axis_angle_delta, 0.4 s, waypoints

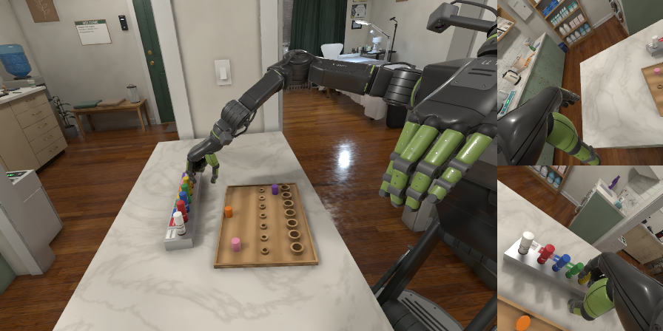R 622 -379 114, 4 -2 -100, 90 -43 5, 26, tips 15 19 124, 16 75 126, 6 44 73, -10 41 62, -22 39 58. L 447 129 336, 0 0 -100, -100 0 0, 96, tips 15 12 123, 21 -106 124, 4 -106 125, -13 -107 122, -28 -104 102. Base. Camera 746 290 511, -33 -81 -48, -91 41 -6

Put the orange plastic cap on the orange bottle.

right position: -4.1 6.6 -3.6; rotation: 0.39 0.60 0.70 1.2; thumb: 0.0 -0.1 0.0; index: 0.0 0.0 0.0; middle: 0.0 0.0 0.1; ring: 0.0 0.0 0.3; little: 0.0 0.0 0.2
left position: 0.1 0.0 -0.1
base: 0.0 0.0 0.0
